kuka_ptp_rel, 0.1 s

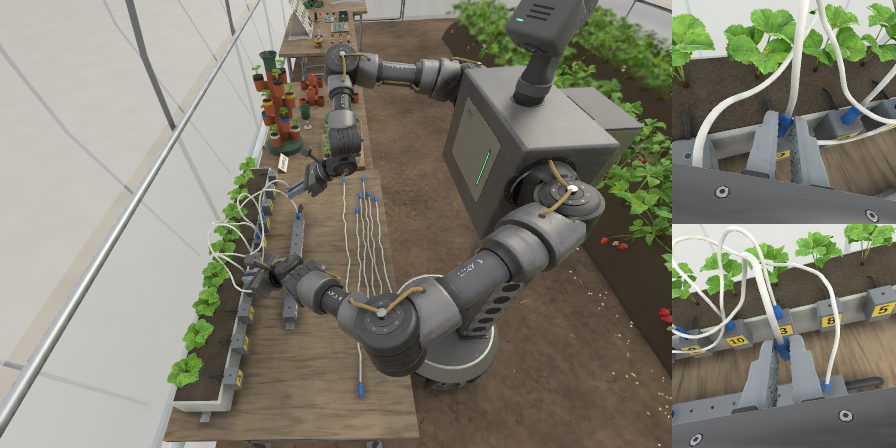R joints 100 10 -118 111 -74 -54 16, 622 -115 211, 82 -1 -57, -2 -100 -1, 12. L joints 80 33 -105 84 -14 -24 -80, 738 156 142, 73 -36 -58, -45 -90 0, 12. Torso joints 778. Base. Camera 474 627 884, 1 -66 -75, -100 3 -4

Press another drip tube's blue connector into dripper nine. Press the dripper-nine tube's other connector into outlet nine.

R: PTP_REL {A1 0.31, A2 -2.77, A3 -4.12, A4 1.27, A5 0.00, A6 -0.67, A7 5.62}
R: GRIP(0.2)
L: PTP_REL {A1 -0.19, A2 -0.40, A3 -0.05, A4 -0.56, A5 0.09, A6 0.12, A7 -0.06}
L: GRIP(0.2)
